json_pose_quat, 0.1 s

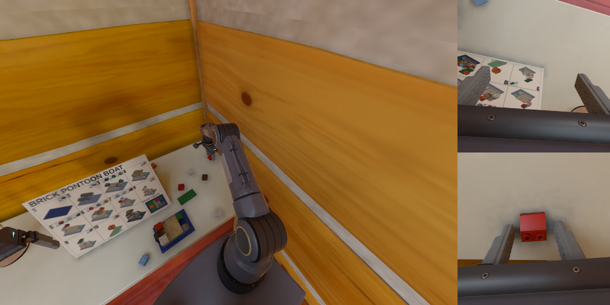R 610 -426 760, 0 0 -100, 100 -6 0, 51. L 441 298 1032, 0 0 -100, 0 100 0, 110. Base. Camera 32 -54 1525, 50 -46 -73, -68 -74 0
{"right": {"position": [0.610, -0.426, 0.760], "rotation": [0.001, -0.728, -0.686, 0.000], "gripper": 0.051}, "left": {"position": [0.441, 0.298, 1.032], "rotation": [0.001, 0.000, -1.000, -0.001], "gripper": 0.110}, "base": [0.000, 0.000, 0.000]}

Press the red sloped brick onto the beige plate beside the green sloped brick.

{"right": {"position": [0.610, -0.427, 0.760], "rotation": [0.001, -0.728, -0.686, 0.001], "gripper": 0.014}, "left": {"rotation": [0.001, 0.000, -1.000, 0.000]}}
